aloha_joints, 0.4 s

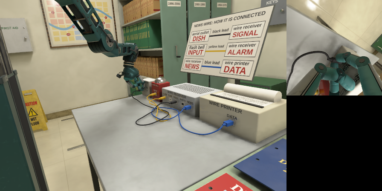R joints -39 33 55 9 -100 36, 485 299 45, 42 2 -91, 91 4 42, 19, tips 0 29 104, 11 6 150, -11 6 149. Torso joints 759. Base. Camera 40 -635 298, 43 86 -27, 88 -47 -8
[-0.672, 0.580, 0.955, 0.158, -1.750, 0.633, 0.13, 0.000, 0.029, 0.104, 0.011, 0.006, 0.150, -0.011, 0.006, 0.149, 0.759, 0.000, 0.000, 0.000]

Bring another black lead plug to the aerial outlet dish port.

[-0.671, 0.581, 0.956, 0.156, -1.748, 0.632, 0.24, 0.000, 0.029, 0.103, 0.020, 0.011, 0.150, -0.021, 0.012, 0.149, 0.759, 0.000, 0.000, 0.000]
